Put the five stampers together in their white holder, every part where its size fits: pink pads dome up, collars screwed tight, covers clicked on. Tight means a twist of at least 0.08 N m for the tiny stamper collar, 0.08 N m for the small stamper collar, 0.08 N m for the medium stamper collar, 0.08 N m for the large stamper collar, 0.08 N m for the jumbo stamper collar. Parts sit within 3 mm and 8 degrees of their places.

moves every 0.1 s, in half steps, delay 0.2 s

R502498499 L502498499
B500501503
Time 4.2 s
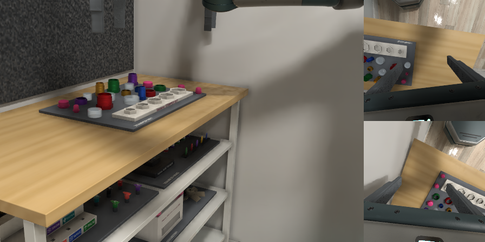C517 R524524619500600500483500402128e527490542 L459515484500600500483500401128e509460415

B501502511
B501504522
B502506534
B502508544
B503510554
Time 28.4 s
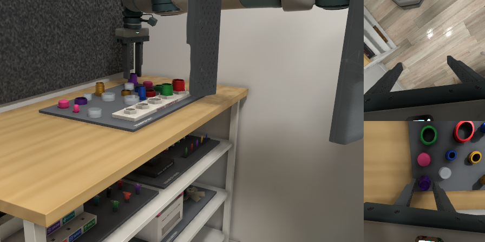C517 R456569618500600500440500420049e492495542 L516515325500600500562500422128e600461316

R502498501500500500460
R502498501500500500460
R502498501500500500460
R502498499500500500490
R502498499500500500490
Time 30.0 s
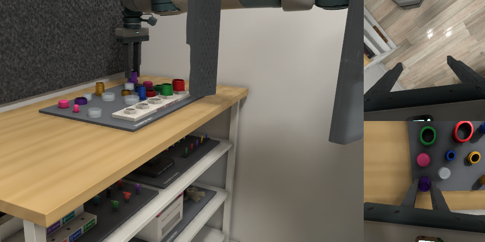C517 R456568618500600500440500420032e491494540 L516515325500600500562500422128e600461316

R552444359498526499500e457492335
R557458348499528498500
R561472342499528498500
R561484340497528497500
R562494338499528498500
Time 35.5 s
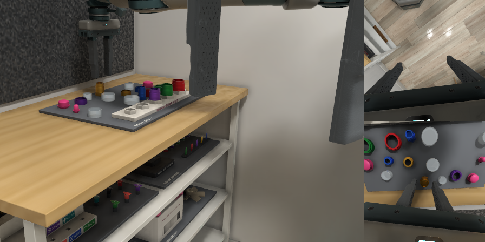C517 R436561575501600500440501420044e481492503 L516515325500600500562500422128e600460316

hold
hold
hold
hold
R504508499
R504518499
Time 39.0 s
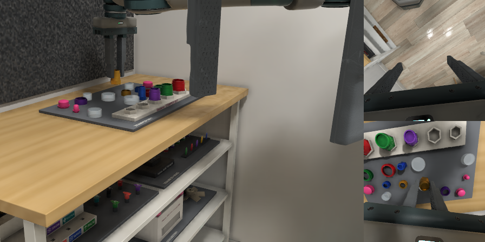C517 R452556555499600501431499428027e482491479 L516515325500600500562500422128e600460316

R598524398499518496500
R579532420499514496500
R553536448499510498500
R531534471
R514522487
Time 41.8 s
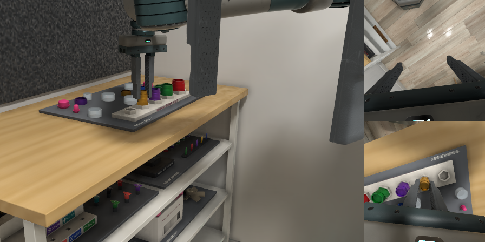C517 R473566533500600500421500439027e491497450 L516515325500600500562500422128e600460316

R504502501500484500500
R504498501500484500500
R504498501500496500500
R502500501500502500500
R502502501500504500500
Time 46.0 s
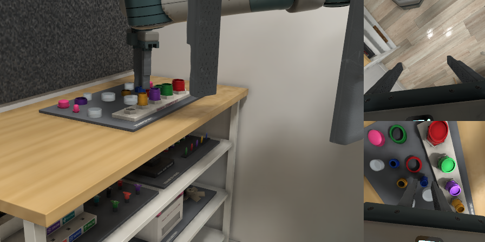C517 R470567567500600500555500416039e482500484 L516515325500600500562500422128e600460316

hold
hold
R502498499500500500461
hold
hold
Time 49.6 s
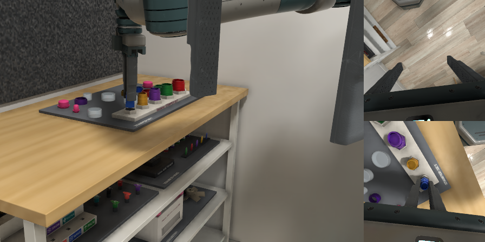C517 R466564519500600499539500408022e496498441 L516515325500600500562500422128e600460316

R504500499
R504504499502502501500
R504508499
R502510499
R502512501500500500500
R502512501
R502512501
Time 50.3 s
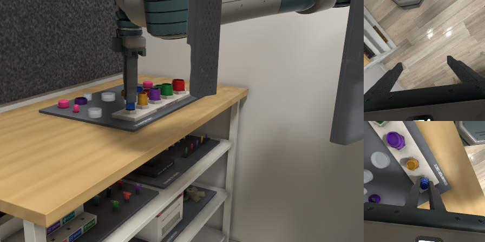C517 R466565519500600500538500408022e497499440 L516515325500600500562500422128e600460316

R502512501
R502508501
hold
hold
hold
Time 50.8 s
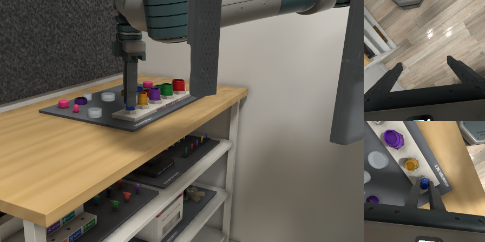C517 R466568519500600500539500408022e497501440 L516515325500600500562500422128e600460316

R502500501500500500515
hold
hold
hold
R502490501
R502476501
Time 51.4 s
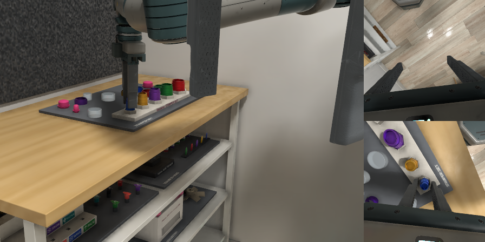C517 R466568519500600500539500408037e497501441 L516515325500600500562500422128e600460316

R502456501
R504436501
R503434519500506500500
R505448549500516500500
R507468589500528500503
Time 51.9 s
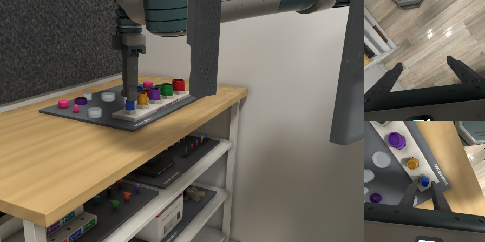C517 R466562519500600500538500408037e497498440 L516515325500600500562500422128e600460316

R508484626500540500500
R509494652500548500500e444500630
R510498664500552500500e447502643
R513502669500554500503e455508654
R513502669500554500500
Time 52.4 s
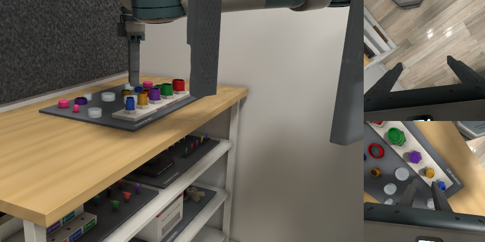C517 R467557539500600500518500402040e489494454 L516515325500600500562500422128e600460316

R512506671501556502500
R512508671501556502500
R512512671501556502503
R512514671502554501500
R511516667502554501500
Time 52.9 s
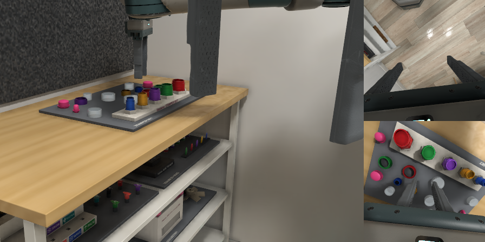C517 R469558571500600499481499402046e481494485 L516515325500600500562500422128e600460316

R511520660502552501500
R509524643501546502503
R509530620501538502500
R505532588501528502500
R504530553
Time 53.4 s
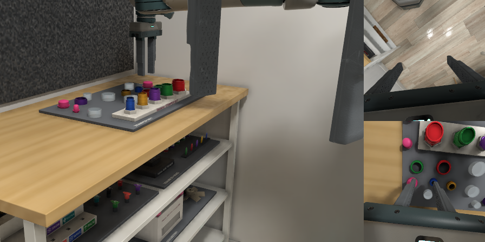C517 R470562602501600499449500414049e483493517 L516515325500600500562500422128e600460316

R502524525
Re503514503
hold
hold
hold
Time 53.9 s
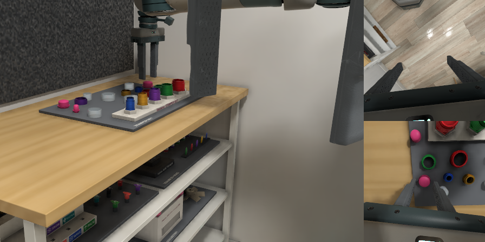C517 R471568611500600500441500419049e487495529 L516515325500600500562500422128e600461316

hold
R502498499
hold
hold
R503498497
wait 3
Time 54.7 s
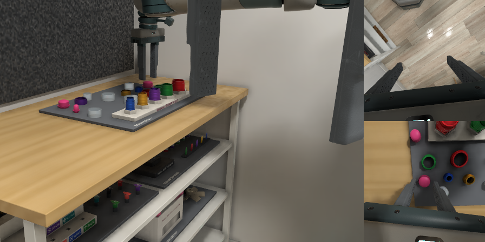C517 R471568611500600500441500419049e487496528 L516515325500600500562500422128e600461316

hold
R502504501500502500500
R502510501
R502518501
R502524501
R502524501
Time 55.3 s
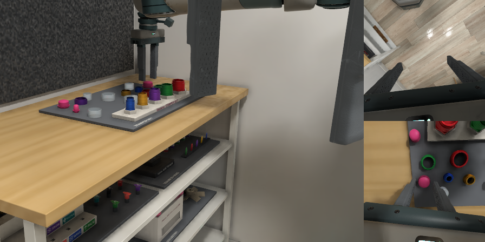C517 R471569611500600500440500420049e487496528 L516515325500600500562500422128e600461316

R502518501
R504510501
hold
hold
R502498499502500501460
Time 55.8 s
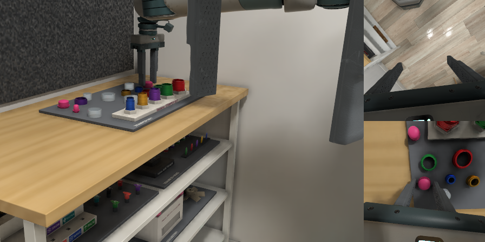C517 R471573611500600500440500420049e487498529 L516515325500600500562500422128e600461316

R502498499502500501460
R502498499500500500460
hold
hold
hold
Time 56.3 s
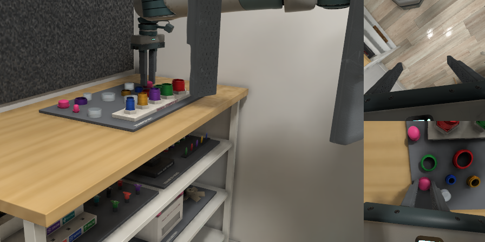C517 R471573611500600500440500420033e487498528 L516515325500600500562500422128e600461316

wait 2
R502486499
R502470499
R510442492
R522420481
R542404458e481468445
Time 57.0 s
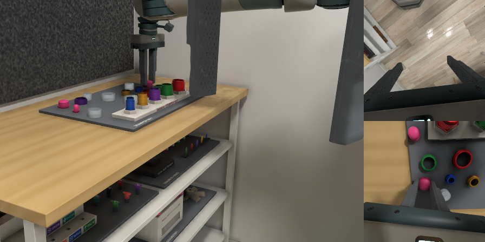C517 R471572611500600500440500420033e487497528 L516515325500600500562500422128e600461316

R565402435e478476426
R586418411500500500500
R598438398
R603466395
R600490398
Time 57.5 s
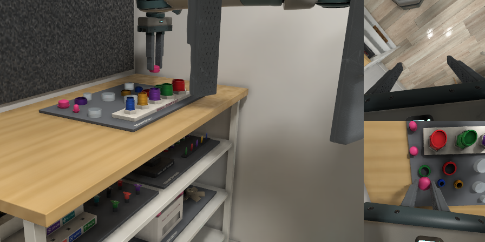C517 R479556603499600501440500420033e483492518 L516515325500600500562500422128e600461316

R585512415
R566528433
R542534458
R525532478
R513520491
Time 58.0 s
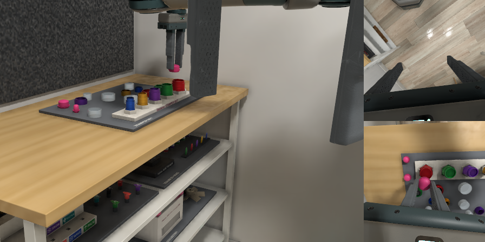C517 R496554585499600501440500420033e481492502 L516515325500600500562500422128e600460316

hold
hold
hold
hold
R502500501
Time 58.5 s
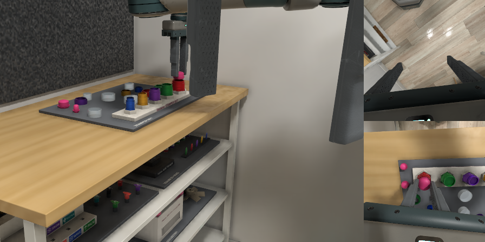C517 R498558582500600500440500420033e481494500 L516515325500600500562500422128e600460316

R502502501
R502506501500508500500e501510496
R502508501500522500500e501510496
R502510501500534500500e501510496
R502510501499542502500
R502510501499538502500
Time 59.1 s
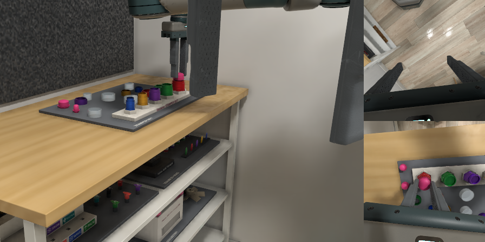C517 R498560582500600500436500423033e481495500 L516515325500600500562500422128e600460316

R502506499499526502500
R502502499500514500500
R502500499
hold
hold
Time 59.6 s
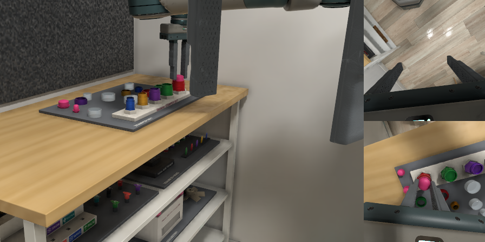C517 R498561583500600500422500437033e481495500 L516515325500600500562500422128e600460316

hold
R502498501
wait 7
R502498499500500500514
hold
hold
hold
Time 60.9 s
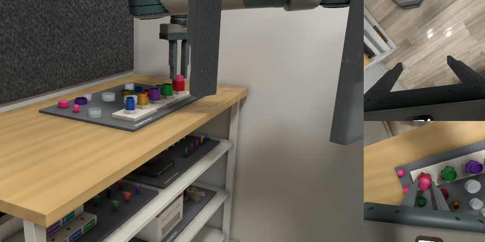C517 R498561583500600500422500438041e481495500 L516515325500600500562500422128e600460316

R504494501
R502482501
R502466499
R501446498
R493434494499498502500
R466442479499490502500
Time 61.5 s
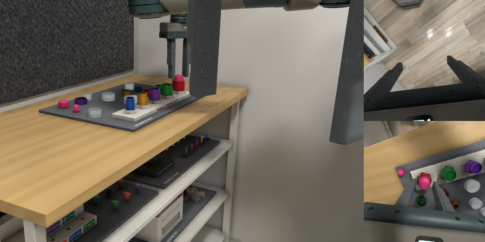C517 R498559583500600500422500438047e481494500 L516515325500600500562500422128e600460316

R434460462500480500500
R396480441500470500500
R371492426500464500500e502500416
R356498418500460500500e505506412
R351502415500460500500e507508421
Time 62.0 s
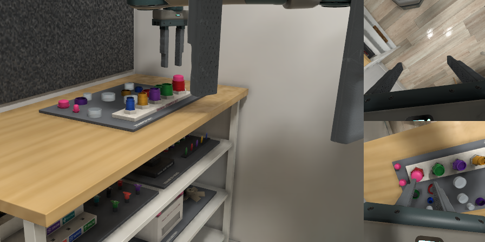C517 R490550578500600500427500432047e481489495 L516515325500600500562500422128e600460316

R349506414499458502500
R349510414499458502500
R349514414499458502500
R350518412499458502497
R350522412499458504497
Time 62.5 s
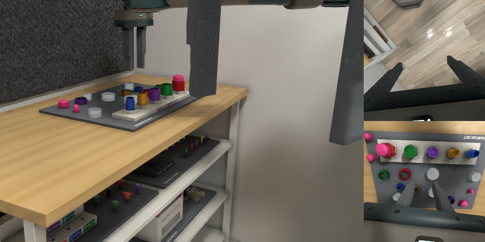C517 R461551562501600500448501415047e482490481 L516515325500600500562500422128e600460316

R349528414499458504500
R356534418501460504500
R367542425501464504500
R390550438499470504500
R416554451499476504500
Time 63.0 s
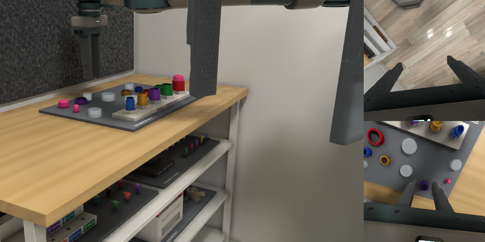C517 R432556546501600500473500404044e482490478 L516515325500600500562500422128e600460316

R448550470
R473538485
R491524495
hold
hold
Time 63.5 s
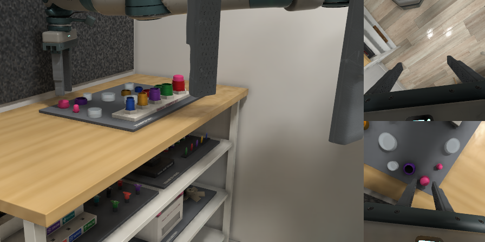C517 R416566536501600500488500401044e482494482 L516515325500600500562500422128e600460316

hold
R504496501500500500500
hold
R504498501
R502504499
R504510499
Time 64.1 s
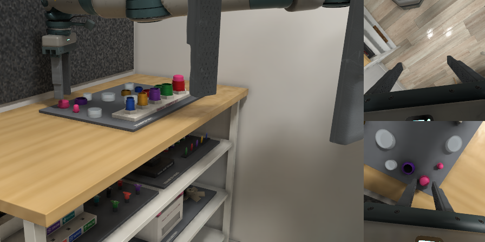C517 R416568536500600500488500401044e482495483 L516515325500600500562500422128e600460316

R504520499
R504524501
R502524501e501526511
R502518501
hold
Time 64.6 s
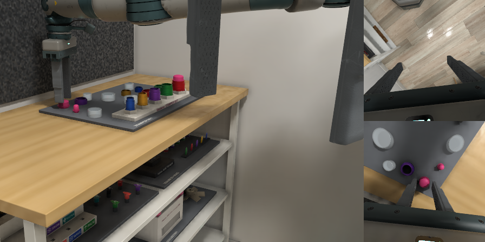C517 R416571536500600500488500401044e482497483 L516515325500600500562500422128e600460316

R502502499
hold
R504498499500500500460
R504498501500500500460
R504498501500500500471
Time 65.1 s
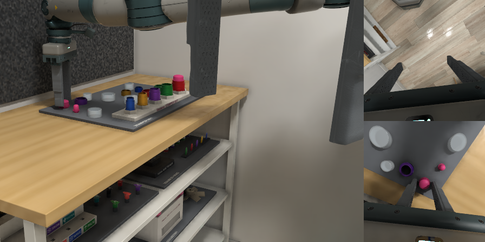C517 R416573536500600500488500401043e482499484 L516515325500600500562500422128e600460316

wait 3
R502486501
R504470501
R508444502
R519424505
R550414515
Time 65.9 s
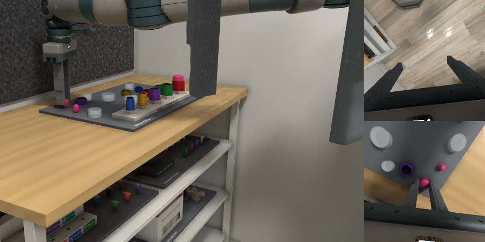C517 R416572537500600500488500401028e482499484 L516515325500600500562500422128e600460316

R583416529
R615426541
R636440549
R651456555
R656468558e503502480
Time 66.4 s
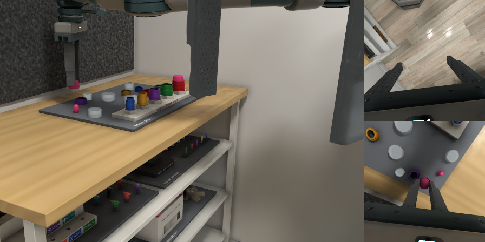C517 R425558540499600500488500401028e482491477 L516515325500600500562500422128e600460316

R658478559e503508490
R658486559e501516502
R660492559
R660498559
R653506555
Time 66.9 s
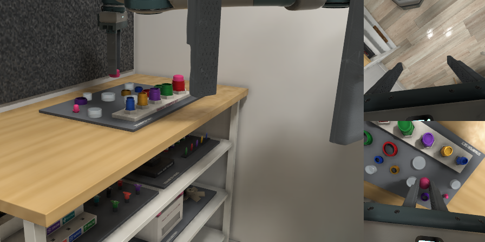C517 R453552551499600500488500401028e483490472 L516515325500600500562500422128e600460316

R643512553
R621522545
R598528537
R564530523
R538528514
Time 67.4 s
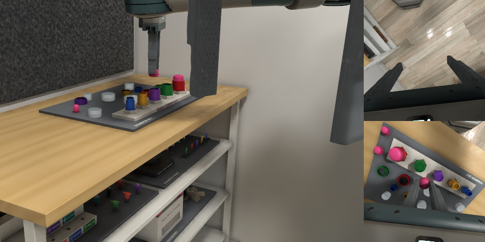C517 R481553562499600500488500401028e482493478 L516515325500600500562500422128e600460316

R517518505
hold
hold
hold
hold
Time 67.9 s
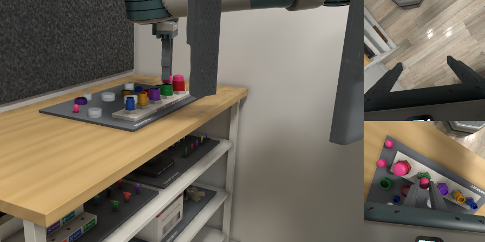C517 R489558565500600500488500401028e482496481 L516515325500600500562500422128e600460316

hold
hold
R503498503
hold
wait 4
R502500499
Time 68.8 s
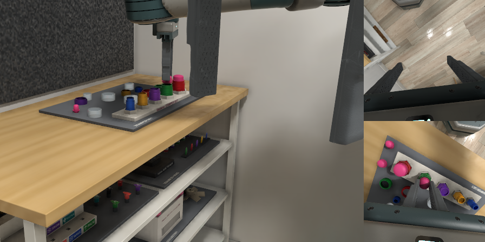C517 R489558565500600500488500401028e482496482 L516515325500600500562500422128e600460316

R502502501500502500500
R502506501500514500500
R502508501500528500500
R502510501500540500500e501510496
R502510499500544500500
R502508499500534500500
hold
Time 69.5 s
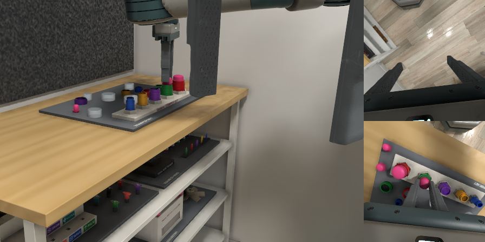C517 R489560565500600500477500403028e482497482 L516515325500600500562500422128e600460316

R502500501
hold
hold
hold
R502500501500500500514
